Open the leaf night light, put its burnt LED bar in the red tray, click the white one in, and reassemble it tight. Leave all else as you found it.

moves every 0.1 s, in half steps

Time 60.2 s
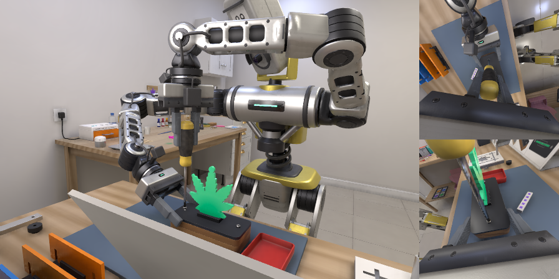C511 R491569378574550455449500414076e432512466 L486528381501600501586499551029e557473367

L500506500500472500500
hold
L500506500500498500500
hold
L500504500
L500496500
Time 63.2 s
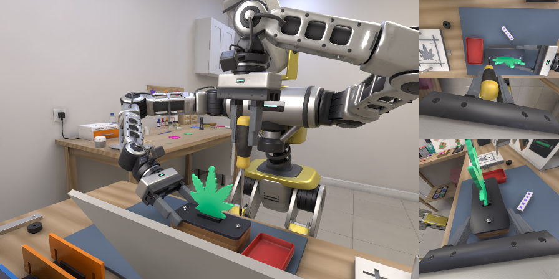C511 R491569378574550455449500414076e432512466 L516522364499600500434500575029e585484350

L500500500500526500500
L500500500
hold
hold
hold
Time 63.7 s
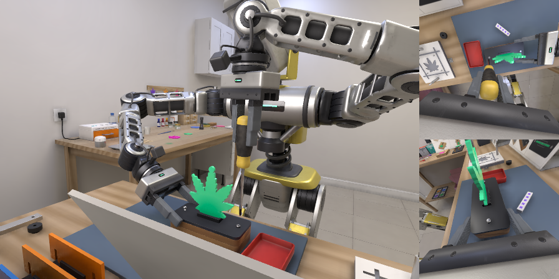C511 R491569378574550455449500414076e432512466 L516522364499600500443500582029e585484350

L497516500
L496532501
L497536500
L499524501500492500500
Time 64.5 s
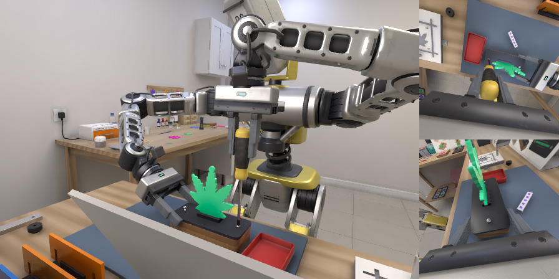C511 R491569378574550455449500414076e432512467 L516528364499600499409499540029e586485350

L497506500500380500500
L497506500500380500500e501484504
L500506500501380501500
L500506500501380501500e504480507
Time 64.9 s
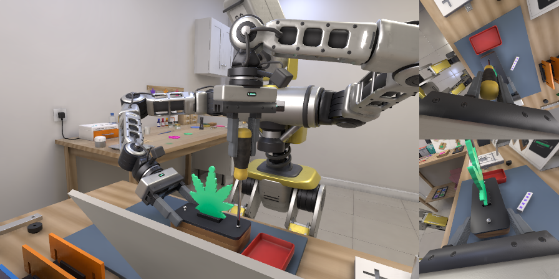C511 R491569378574550455449500414076e432512467 L515528364500600499410499456029e586481351

L499506499501380501500
L499506499500380500500
L499506499500380500500e502482507
L500506500499380501500
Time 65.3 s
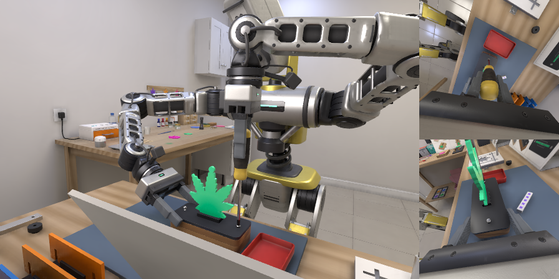C511 R491569378574550455449500414076e432512467 L515528363501600499476499403029e586477353

L500506500499380501500
L500506500499380501500e503478511
L500506497500380500500
L500506497500380500500e502476513
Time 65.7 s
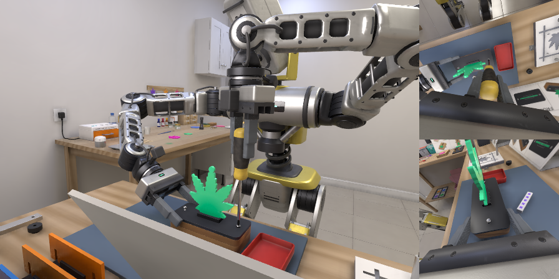C511 R491569378574550455449500414076e432512467 L515528363501600500559499419029e586472355

L500506500499380501500
L501506501499380501500
L500506500499380501500e502474516
L501506499500380500500
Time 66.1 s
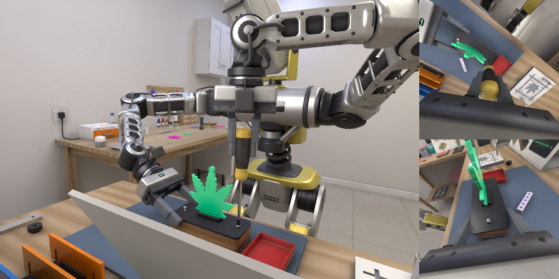C511 R491569378574550455449500414076e432512467 L516528363501600500600499493029e587467358

L500506500500380500500
L500506500500388500500e499472518
L500506500500428500500
L500506500500472500500
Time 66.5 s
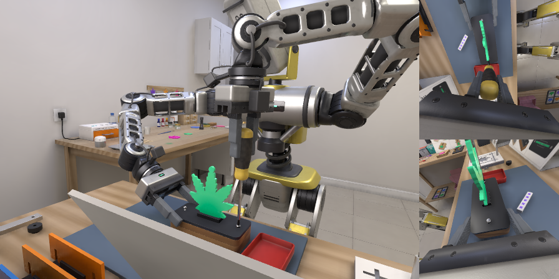C511 R491569378574550455449500414076e432512467 L516528363500600501579499562029e587462361

hold
hold
L500498500
L500492500500508500500
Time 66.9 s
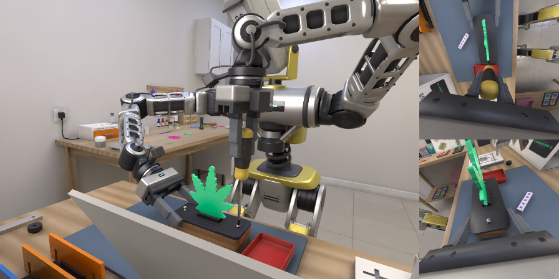C511 R491569378574550455449500414076e432512467 L516528363500600501577499563029e587462361

L500490500500548500500
L499494499500592500500
L499500499500614500500e498524484
L500500500500618500500
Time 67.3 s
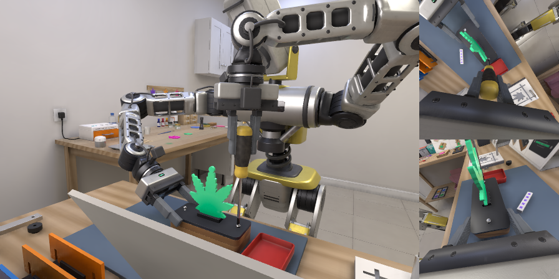C511 R491569378574550455449500414076e432512467 L515527363501600500600499502029e587466358

L499500501500618500500
L500500500500618500500e497524486
L499500499499618499500
L499500501499620499500
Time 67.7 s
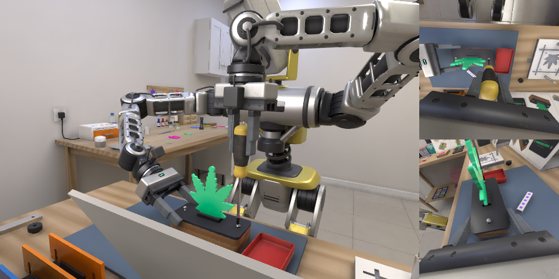C511 R491569378574550455449500414076e432512467 L515527363501600499558499418029e586473355

L499500501501620499500e497522489
L500500500501618499500
L500500500500618500500e500518492
L500500500500620500500
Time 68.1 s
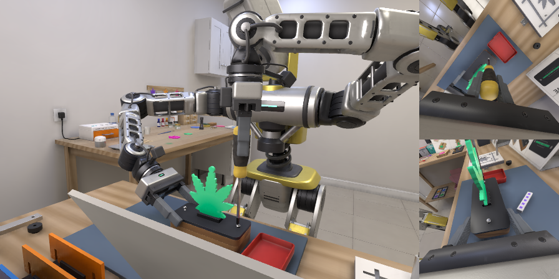C511 R491569378574550455449500414076e432512467 L515527363501600499485499401029e586476353

L499500501500620500500
L499500501500618500500e498518493
L501500501500618500500
L501498501500618500500
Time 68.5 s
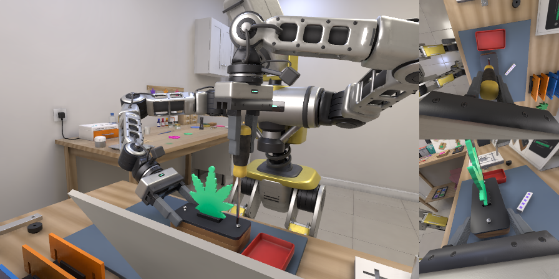C511 R491569378574550455449500414076e432512467 L515527364499600499410499457029e586482351

L500500500500620500500e497516494
L500500500500620500500
L501500501500618500500
L501500501500618500500e499516496
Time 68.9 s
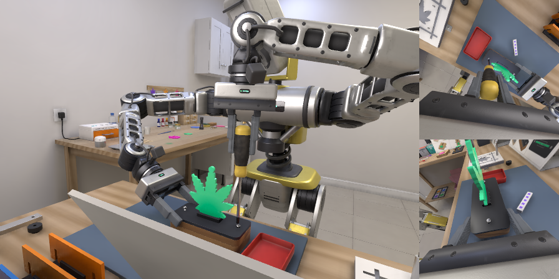C511 R491569378574550455449500414076e432512467 L515527364499600500405499532029e585485350

L500500500500618500500
L500500500500612500500
L500508500500572500500
L500512500500518500500
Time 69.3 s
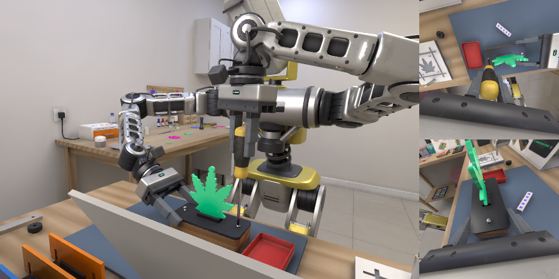C511 R491569378574550455449500414076e432512467 L515528363499600500442500581029e585488349

L500510500500456500500e504492501
L499506501501408501500e506484503
L499506501501384501500
L499506501501380501500
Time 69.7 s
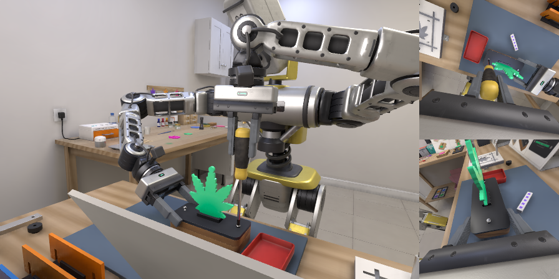C511 R491569378574550455449500414076e432512467 L515528363499600499405500530029e585486349

L499506501500380500500e503482506
L497506500500378500500
L497506500501378501500
L499506499500378503500e503482506
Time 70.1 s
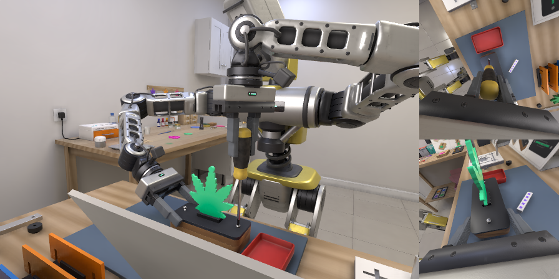C511 R491569378574550455449500414076e432512467 L515528363500600499416500447029e585482351

L500506500500380503500
L499506499500380503500
L499506499500378503500e502480507
L499506499500378503500
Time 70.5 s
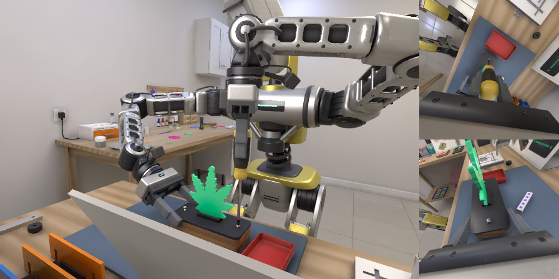C511 R491569378574550455449500414076e432512467 L515528363501600499487499401029e586478352

L499506499499378501500
L499506499499380501500e502480510
L499506499499380501500
L500506500499378501500e504476513
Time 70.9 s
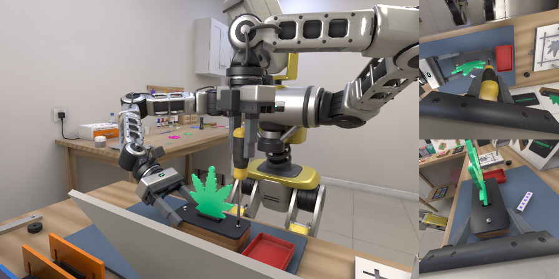C511 R491569378574550455449500414076e432512467 L515528363502600500567499426029e586474354

L500506500499378501500
L501506499499378501500e504476513
L501506499499380501500
L500506500499380501500e503474514
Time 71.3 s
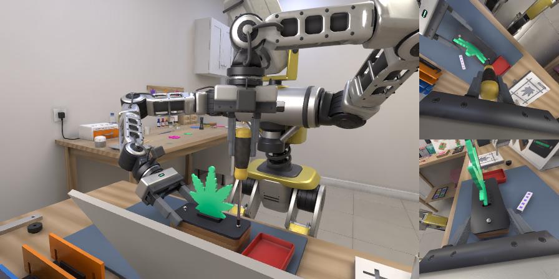C511 R491569378574550455449500414076e432512467 L515528363501600500600499504029e587469357

L500506500500378500500
L500506500500386500500e500474517
L500506500500428500500
L501506501500472500500
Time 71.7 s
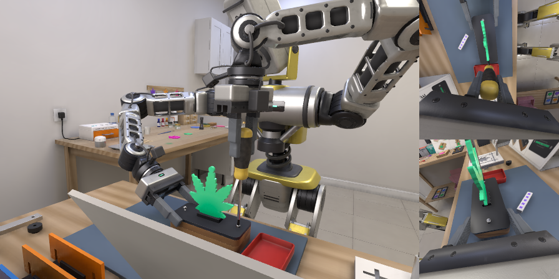C511 R491569378574550455448500414076e432512467 L515528363501600500578499563029e586463360

L500506500500492500500
hold
hold
L501498499
L501492499500508500500
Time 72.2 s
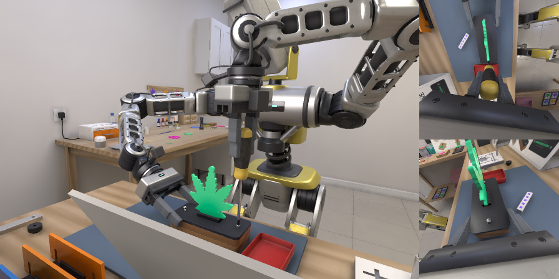C511 R491569378574550455448500414076e432512467 L515528363501600501577499564029e586463360

L500490500500548500500
L500496500500592500500e501518487
L500500500500614500500
L500500500500618500500
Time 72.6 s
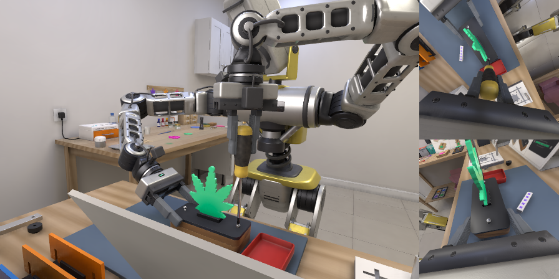C511 R491569378574550455449500414076e432512467 L515527363501600500599499513029e587467358

L500500500501618499500e497524486
L499500499501618499500
L499498499500618500500e497520489
L500500500500618500500
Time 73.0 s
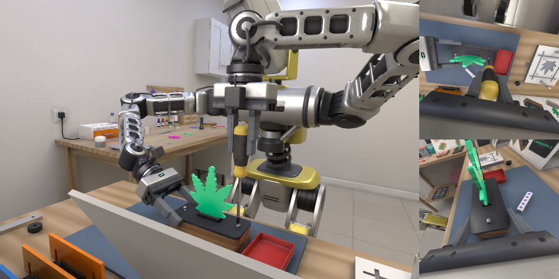C511 R491569378574550455449500414076e432512467 L515527363501600500574499433029e586472355

L500500503500620500500
L499500501500620500500e497520492
L500500500500618500500
L500500500500618500500
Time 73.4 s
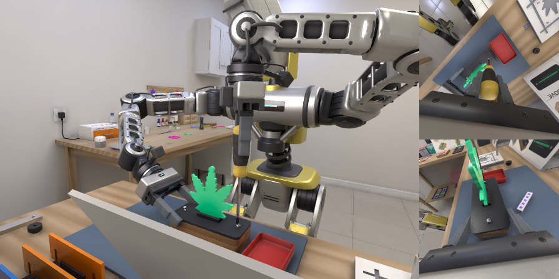C511 R491569378574550455449500414076e432512467 L515527363500600499496499400029e586477353

L500500500500620500500e498518493
L499500501500620500500
L500500503499618499500
L501500501499618499500e497516494
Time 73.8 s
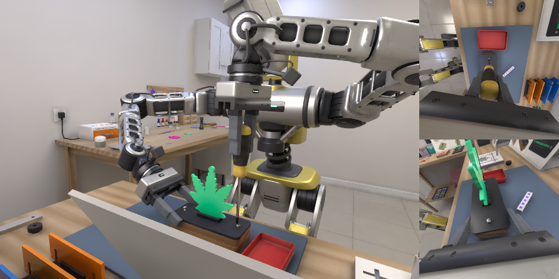C511 R491569378574550455449500414076e432512467 L515527363500600499421499439029e586481351

L500500500500618500500
L500498500500618500500
L500500500500620500500e499514496
L501500501500620500500
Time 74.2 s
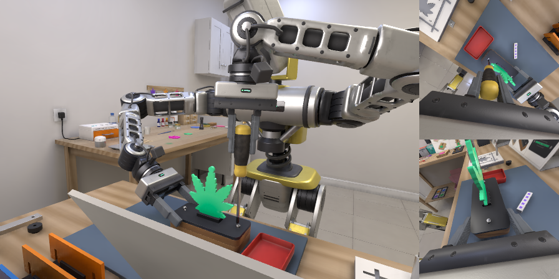C511 R491569378574550455449500414076e432512467 L515527364499600499402499521029e585485350

L501500501500618500500
L500500500500610500500e497514497
L500508500500572500500
L500512500500520500500
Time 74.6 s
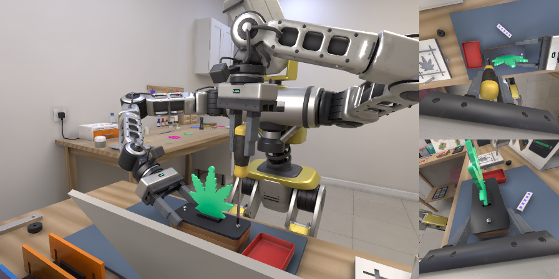C511 R491569378574550455448500414076e432512467 L515527364499600500442499581029e585488349

L500510500500456500500
L499508501500406500500
L499506501500384500500e503486503
L499506501501380501500
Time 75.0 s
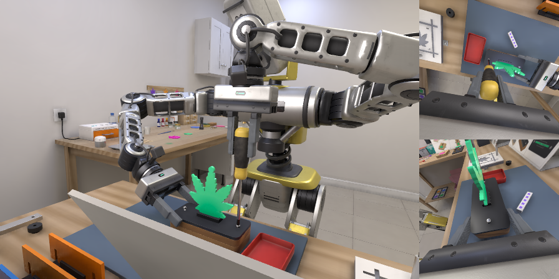C511 R491569378574550455448500414076e432512467 L515528364500600499409500540029e585486349

L500506500501380501500e504482504
L497506500501380501500
L497506500501378501500
L497506500501378501500e503484506
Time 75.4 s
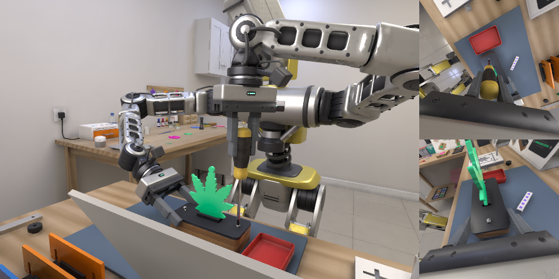C511 R491569378574550455448500414076e432512467 L515528363500600498410500456029e585483350

L500506500500378503500
L500506500500380503500
L499506499500380503500e503484506
L499506499501378501500
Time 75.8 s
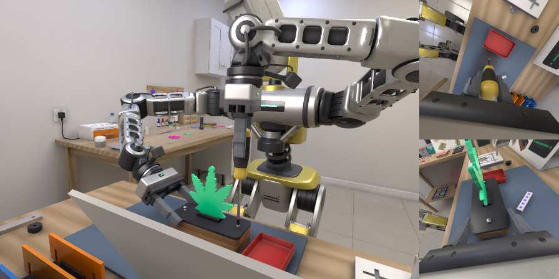C511 R491569378574550455448500414076e432512467 L515528363501600499475499403029e586479352

L499506499499378501500e503478508
L500506500499378501500
L500506500499378501500e504478510
L501506499499380501500
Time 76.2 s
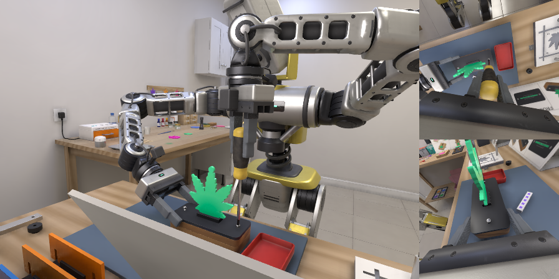C511 R491569378574550455448500414076e432512467 L515528363501600499559498419029e586474354

L501506499499380501500e503478511
L501506499500378500500
L500506500500378500500e502476513
L500506500500380500500
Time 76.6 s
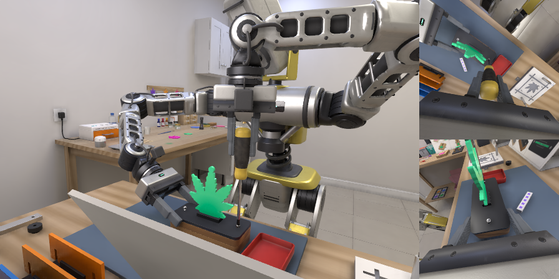C511 R491569378574550455448500414076e432512467 L515528363501600500600499493029e586470356

L500506500499380501500e502472516
L501506501499386501500
L500506500500426500500
hold
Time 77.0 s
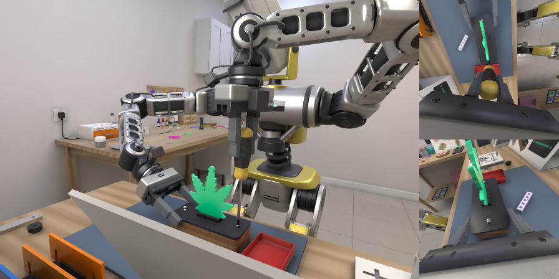C511 R491569378574550455448500414076e432512467 L515528363500600500579499562029e587465359

L500506500500494500500
hold
hold
L501498499
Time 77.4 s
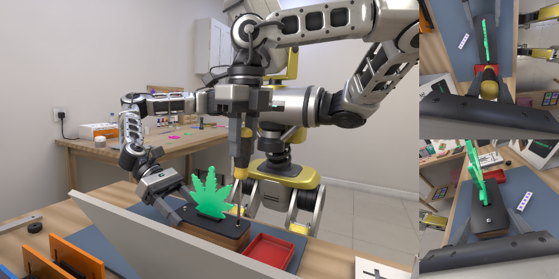C511 R491569378574550455448500414076e432512467 L515528363501600500577499563029e587465359

L501492499500506500500
L501490499500548500500
L500494500500592500500e498516490
L499500499501614499500
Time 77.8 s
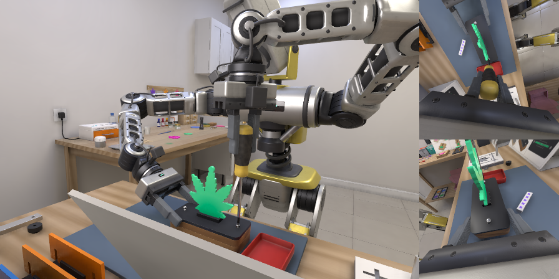C511 R491569378574550455448500414076e432512467 L515527363501600500594499534029e587467358

L499500499501618499500
L499500499500618500500e498522487
L500500500500618500500
L499498501500618500500
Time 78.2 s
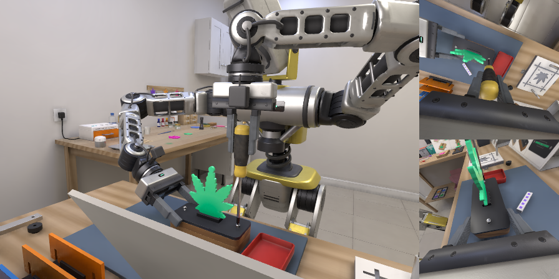C511 R491569378574550455448500414076e432512467 L515527363501600500587499450029e586472355

L500500500500618500500e498520490
L500500500500620500500
L499500501500620500500
L499500501500618500500e496520493
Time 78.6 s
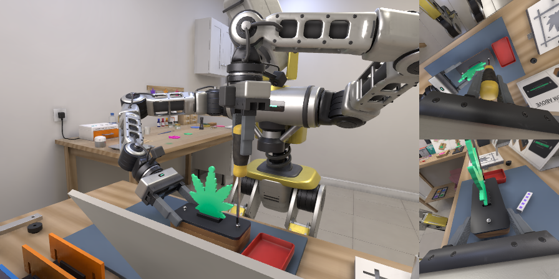C511 R491569378574550455448500414076e432512467 L515527363500600499517499402029e586477352

L500500500499618499500
L501500501499620499500e497516494
L501500501501620499500
L500500500500618500500
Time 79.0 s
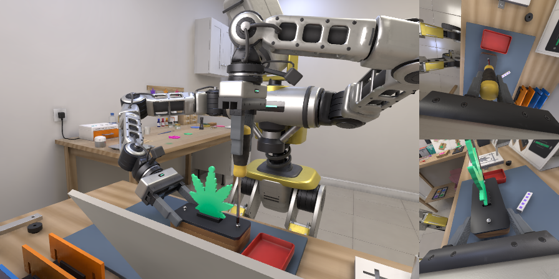C511 R491569378574550455448500414076e432512467 L515527363500600499436499424029e585481351

L500500500500618500500e500516494
L501500501500618500500
L500498503500618500500
L500500500500620500500e496514496
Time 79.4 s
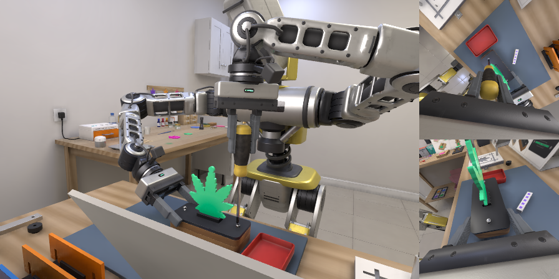C511 R491569378574550455448500414076e432512467 L515527364499600499401499510029e585486350

L500500500500620500500
L501500501500618500500
L501502501500610500500e497514497
L500506500500572500500
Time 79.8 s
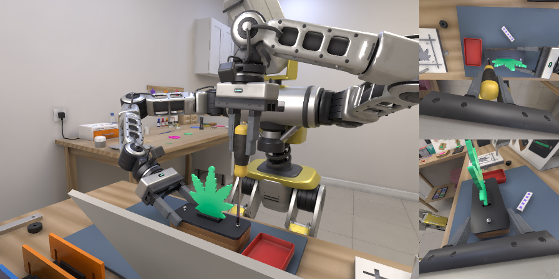C511 R491569378574550455448500414076e432512467 L515527364499600500439499579029e585488349

L500512500500520500500
L500510500500456500500
L499506501500406500500
L499506501501384501500e503486503
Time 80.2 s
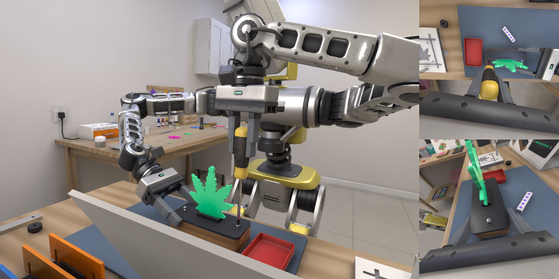C511 R491569378574550455448500414076e432512467 L515528364500600499413500550029e585487349

L499506501501380501500
L497506500501380501500
L497506500501380501500e501484504
L497506500501378501500
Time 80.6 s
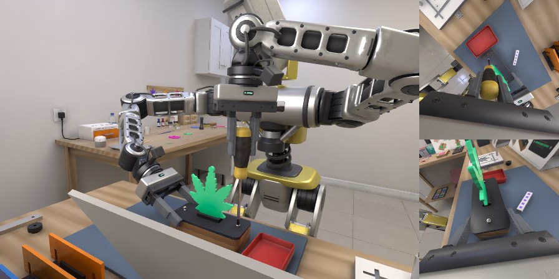C511 R491569378574550455448500414076e432512467 L515528363500600499403500477029e585484350

L500506500500378503500
L499506499500378503500e504480507
L499506499500378503500
L499506499500380503500
